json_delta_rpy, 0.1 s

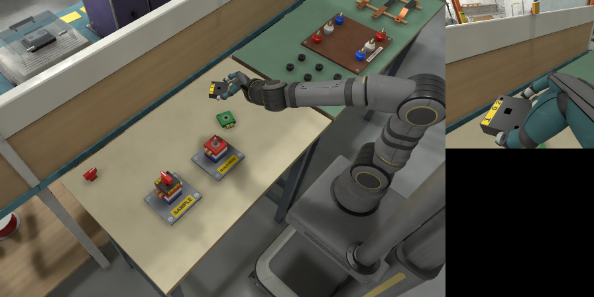R 513 120 224, 64 42 -64, 55 -84 -1, 32, tips 12 8 104, 14 67 105, 5 38 53. Base. Camera 19 648 950, 39 -42 -82, -72 -69 1

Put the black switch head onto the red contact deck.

{"arm": {"position": {"x": -11.0, "y": 15.6, "z": -16.7}, "rotation": {"roll": 0.1, "pitch": -0.6, "yaw": -6.0}, "grip": 0.20, "thumb": {"thumb_x": 1.6, "thumb_y": 0.7, "thumb_z": 0.7}}}
